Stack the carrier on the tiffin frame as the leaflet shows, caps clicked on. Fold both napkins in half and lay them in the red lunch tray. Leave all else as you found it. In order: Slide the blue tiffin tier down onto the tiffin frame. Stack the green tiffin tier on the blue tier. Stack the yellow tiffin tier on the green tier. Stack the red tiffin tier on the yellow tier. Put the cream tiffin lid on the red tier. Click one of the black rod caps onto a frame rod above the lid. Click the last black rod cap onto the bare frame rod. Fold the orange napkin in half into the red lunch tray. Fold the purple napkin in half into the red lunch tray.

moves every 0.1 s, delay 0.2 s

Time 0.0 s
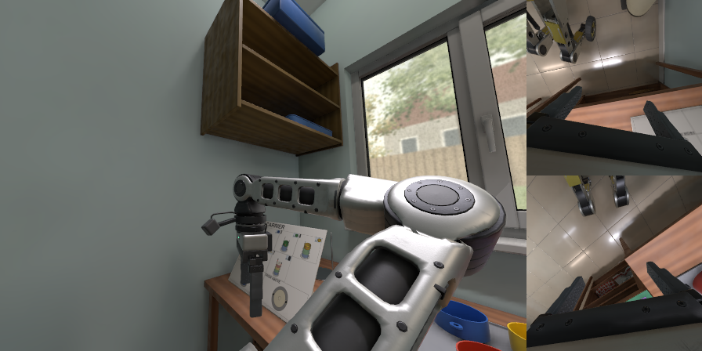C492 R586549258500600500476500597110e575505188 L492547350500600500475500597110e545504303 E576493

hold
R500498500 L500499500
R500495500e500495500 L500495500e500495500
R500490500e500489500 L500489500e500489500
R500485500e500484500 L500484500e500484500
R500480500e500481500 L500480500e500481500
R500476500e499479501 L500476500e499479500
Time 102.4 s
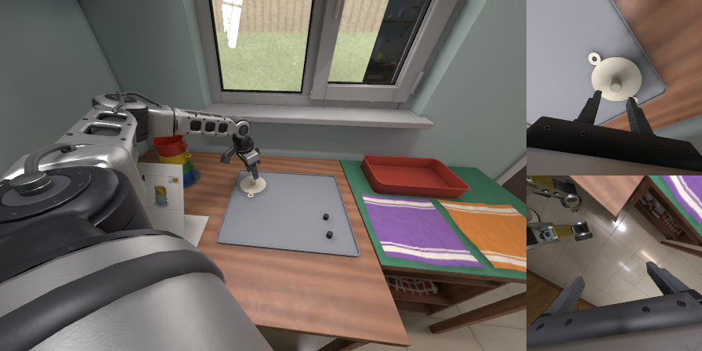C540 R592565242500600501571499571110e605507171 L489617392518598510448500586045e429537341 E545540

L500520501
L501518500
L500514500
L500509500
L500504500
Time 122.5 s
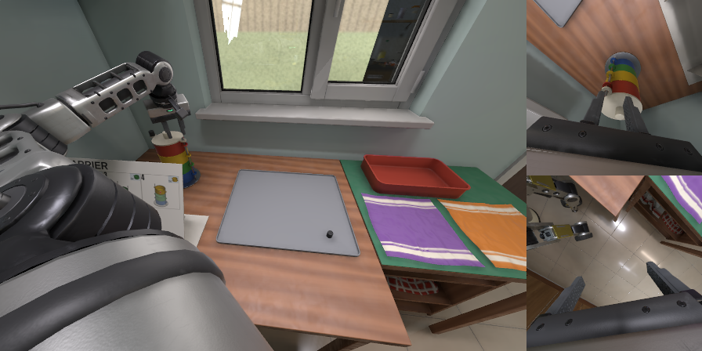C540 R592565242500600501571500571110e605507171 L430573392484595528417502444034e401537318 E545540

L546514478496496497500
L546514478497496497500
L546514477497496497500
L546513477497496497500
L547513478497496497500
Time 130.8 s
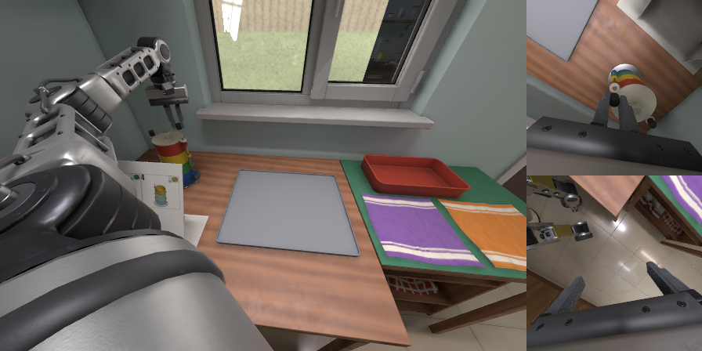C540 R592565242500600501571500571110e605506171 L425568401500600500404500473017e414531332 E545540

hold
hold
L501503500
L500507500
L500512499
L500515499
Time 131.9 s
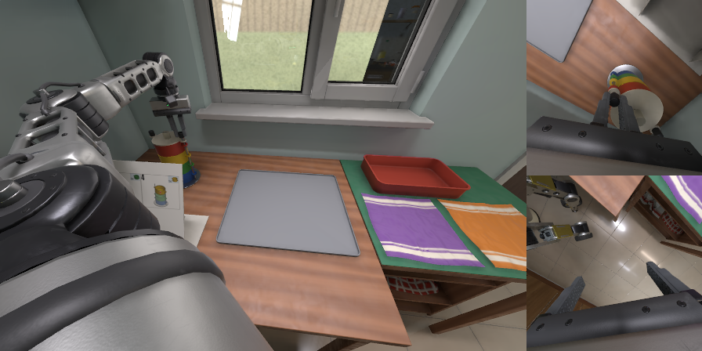C540 R592565242500600501571499571110e605506171 L425577401500600500404500473017e412532331 E545540

L500510500
L500514500
L500518500
L500519500
L499521500
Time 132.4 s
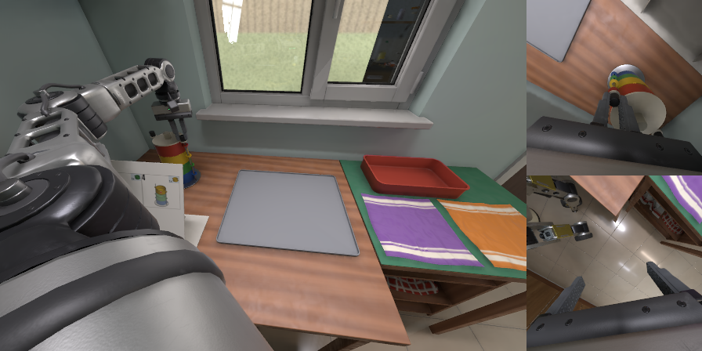C540 R592565242500600501571499571110e604506172 L424579402500600502404500472017e412532332 E545540

hold
hold
L499519500
L499516500
L500511500
L500506500
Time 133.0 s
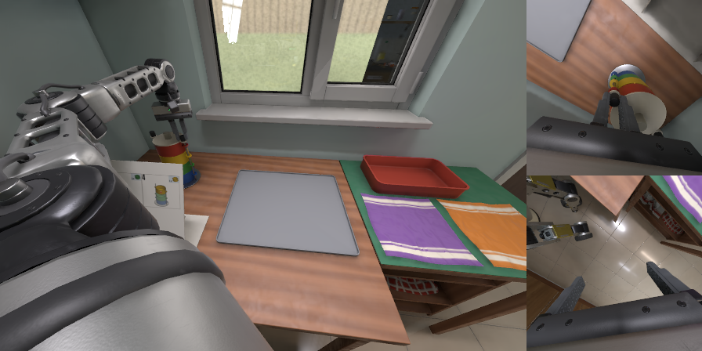C540 R592565242500600501571499571110e605506172 L424579402500600502404500472017e412532331 E545540

L501503499
L501501499499500500518
L501500499
hold
hold
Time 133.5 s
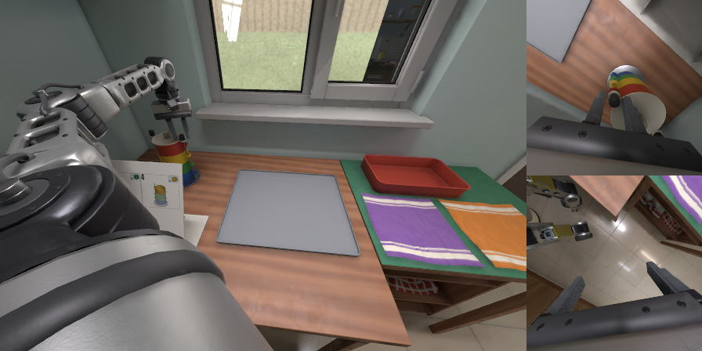C540 R592565242500600501571500571110e605506171 L425579401500600500404500472035e412532330 E545540

hold
hold
R500501500 L502493499
R501502500500500500495 L504485497
R502502500 L512478490500501500500
R502502500500500500496 L520474483500502500500
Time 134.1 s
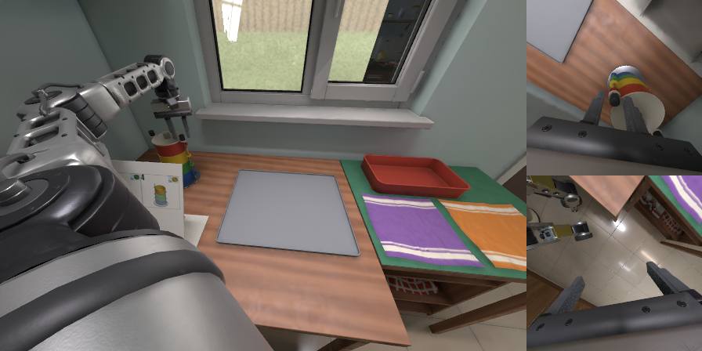C540 R593565242500600501571499571105e605506171 L426575400500600500404500472035e412532330 E545540

R502503500 L527480477500506500500
R502503500500500500496 L531489473500511500500
R502502500 L533496472500515500500
R502502500500500500497 L534501472499518500500
R502503501 L533503471499519500500
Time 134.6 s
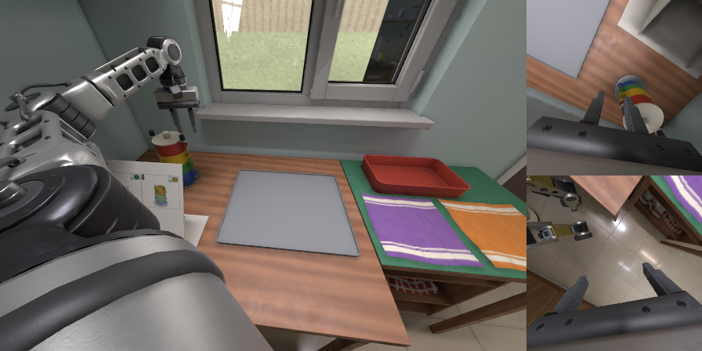C540 R594566242500600500571500571097e605507171 L440567388499600501401499488035e408532326 E545540

R502503501500500500496 L533503471499520500500
R502503500 L534503472499520499500
R503503500500500500497 L534503472499519499500
R503503500 L534503472500519500500
R502502500500500500496 L533503472500519500500
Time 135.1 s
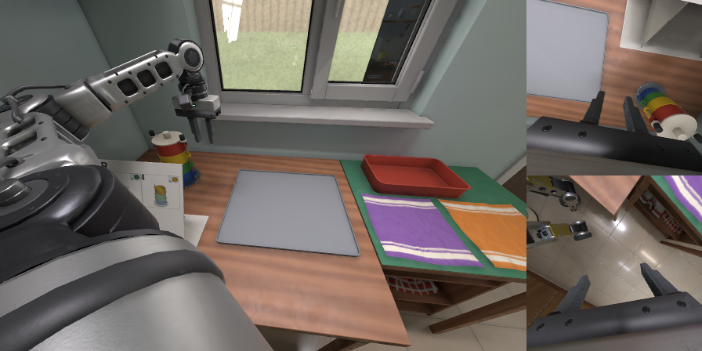C540 R595568243500600500571500571087e605508171 L460568370499600500404499527035e407532326 E545540

R502502500 L533503472499519500500
R502503500500500500497 L533503472499519500500
R502503500 L534502472499519499500
R502503500500500500496 L533502471499519499503
R502502501 L533503472500519500500
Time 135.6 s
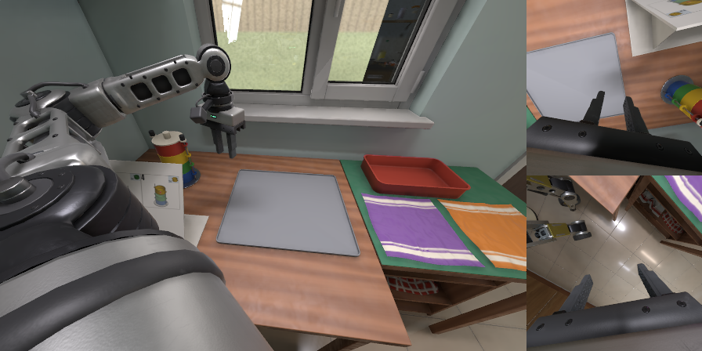C540 R596569242500600500571500571076e606508171 L479569355499600500420499560035e412532331 E545540

R502502501500500500496e500499501 L533503472500519500500e521494516
R503503500 L533502472500519500500
R503503500500500500497 L533502472500519500500
R502502500 L533503472499519500500
R502502501500500500496e502505500 L534503472499519499500
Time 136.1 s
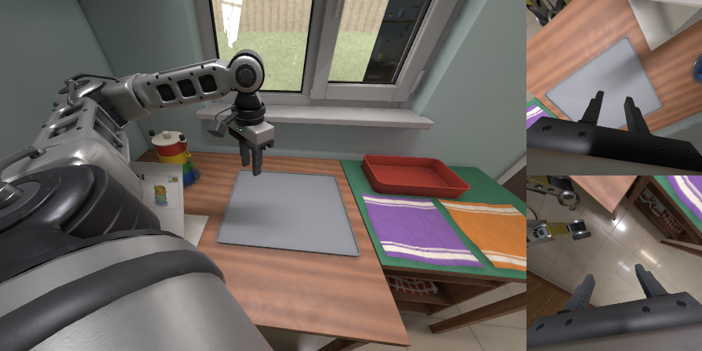C540 R597571243500600500571500571069e606509171 L495571341499600501444498583038e425529340 E545540

R502503501 L533502472500519500500
R502503500500500500496 L533502472500519500500e539492513
R502502500 L533502472499519500500
R502502500500500500497 L533503472499519500500
R502503500 L534503472500519499500
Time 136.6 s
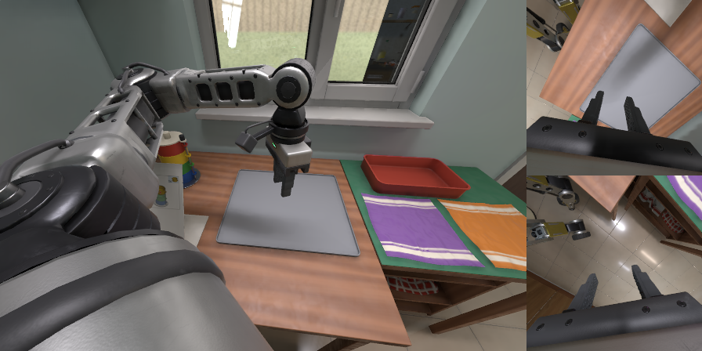C540 R599572243500600500571500571061e606510171 L513572325499600501478499597038e446526347 E545540

R502503500500500500496 L533502472500519499500
R502503500 L533502472500519500500
R502502500500500500497 L533503472500519500500
R502502500 L533503472500519500500e545495493
R502503501500500500496 L533502472499519499503
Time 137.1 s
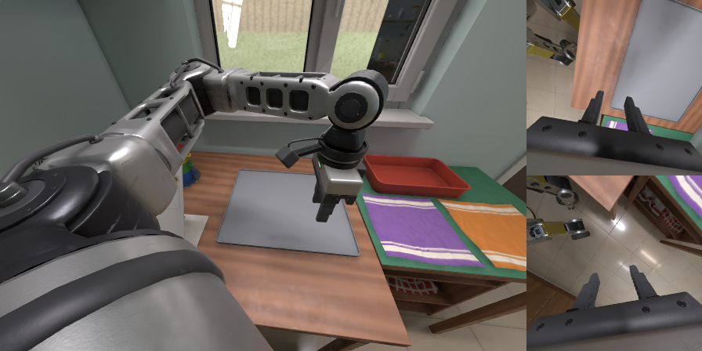C540 R600573243500600500571500571051e607511171 L533574308499600501518499598038e472525348 E545540

R502503501 L533502472499519499500
R503503500500500500497 L533503472500518500500
R503502500 L533503472500518500500
R502502500500500500496 L533502472500519500500
R502502500 L532502473500519499500
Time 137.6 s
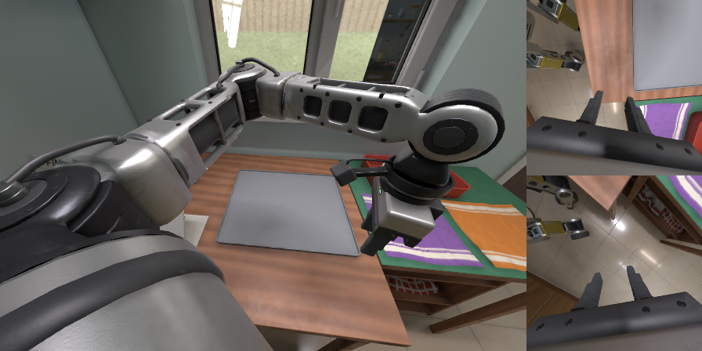C540 R601575243500600500571500571040e607511172 L552575292499600501551500586041e495524340 E545540

R502503500 L529502475500517499500
L522502481500512499500
R500501500 L514501489500508500500
L507500495
R500500500
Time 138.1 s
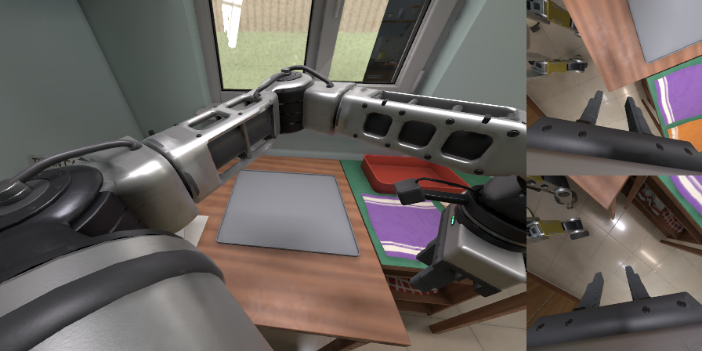C540 R602576243500600500571500571040e607512172 L563576282499600501570500571041e510525330 E545540

hold
hold
E492502
E468508
E435516
E403524
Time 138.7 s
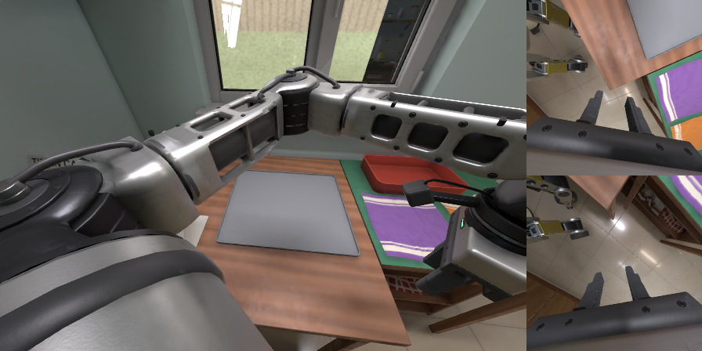C540 R602575245500600500569500572040e608512174 L563576283499600501569500572041e509525330 E544540

E382530
E377532
E390529
E418521
hold
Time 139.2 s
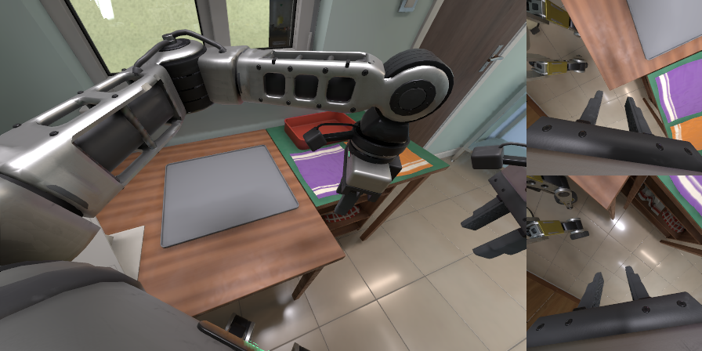C548 R581573298500600500522500598040e623510240 L528573311499600501522500598041e458523323 E513548

hold
hold
hold
hold
hold
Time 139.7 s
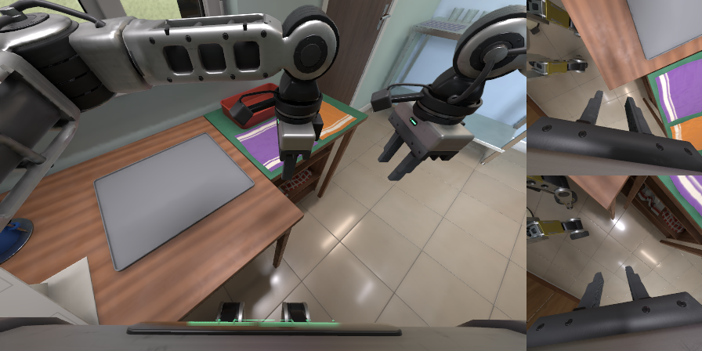C551 R565572315500600500500500600040e619509268 L511573316499600500500500600041e439522312 E500551

hold
B499500498
B495500488
B489500473
L501500498500501500500 B483501458
B478501445
R501500499500501500500 L501500499 B475501436
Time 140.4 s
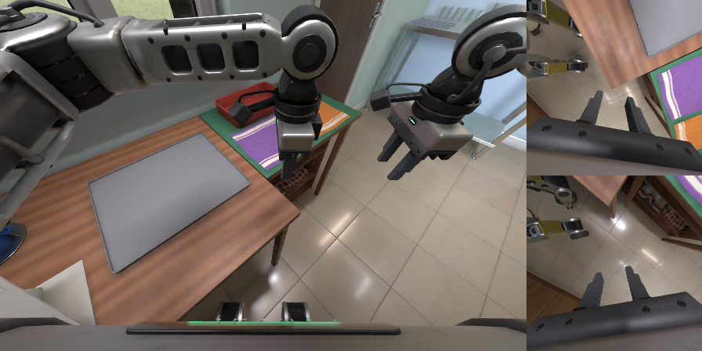C551 R565572315500600500500500600040e620509265 L511573316499600500500500600041e441522312 E500552

B473502432
B472502431
B474502434
B477501441
B481501452
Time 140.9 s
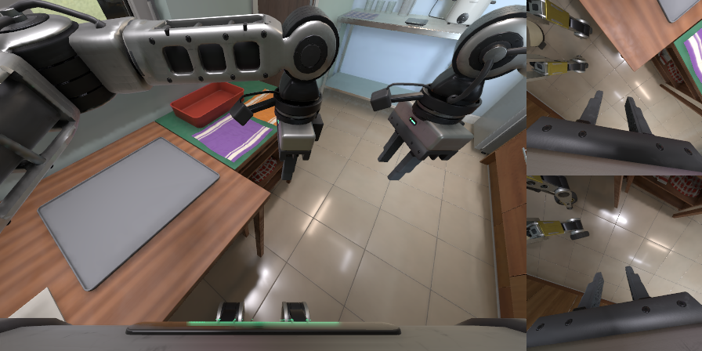C551 R565573315500600500501500600040e620509264 L511573316499600500500500600041e442522313 E500551

L499500501 B486501465
B493500480
R499500501 B498500491
R499500502 L499501502 B500500489
R499500501 B501500477
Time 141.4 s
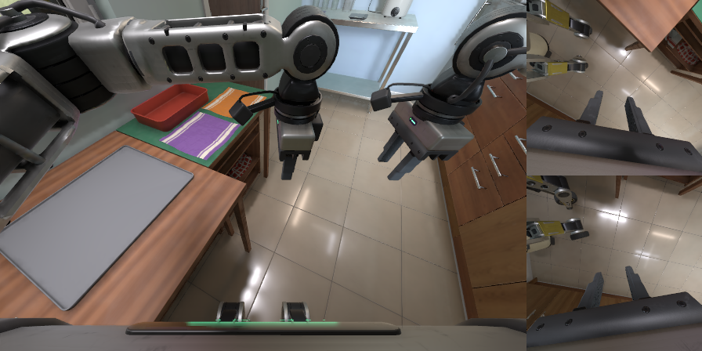C551 R565572315500600500501500600040e619509268 L511573316499600500500500600041e440522313 E500551

L501500499 B500500462
B500500450
R501500499 B500500440
R501500499 B500500432
B499500428
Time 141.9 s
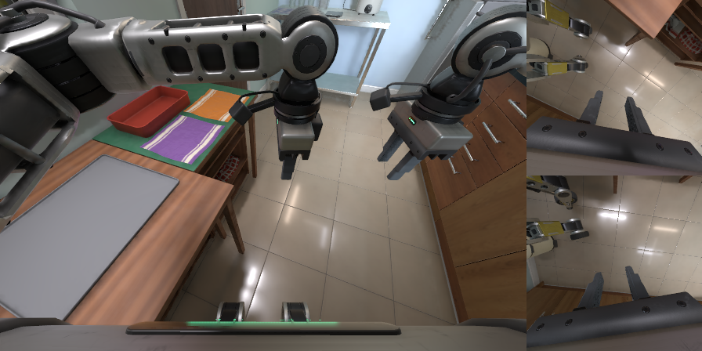C551 R565572315500600500501500600040e619509268 L511573316499600500500500600041e439522312 E500551

B500500426
B500500427
R500500500 L500500500 B500500431
B500500438
B500500447
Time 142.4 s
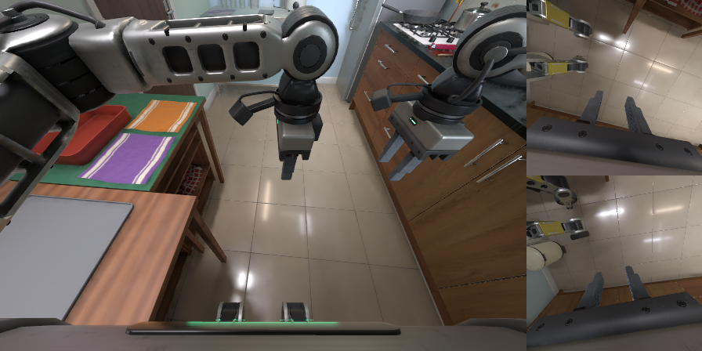C551 R565573315500600500501500600040e620509265 L511573316499600500500500600041e442522314 E500551

B500500457
R499500501 B500500469
B500500483
R498500501 L499500500e497495499 B502500494
Le498495499 B509500495
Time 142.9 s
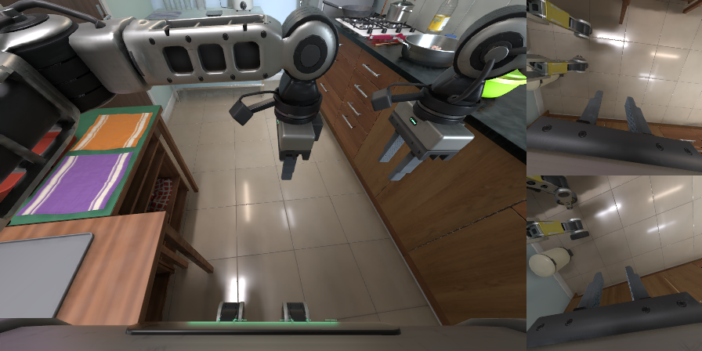C551 R565572315500600500501500600040e619509268 L511573316499600500500500600041e440522313 E500551

L499500501 B520500489
B531499481
B541499475
R501501500 B550499470
B557498466
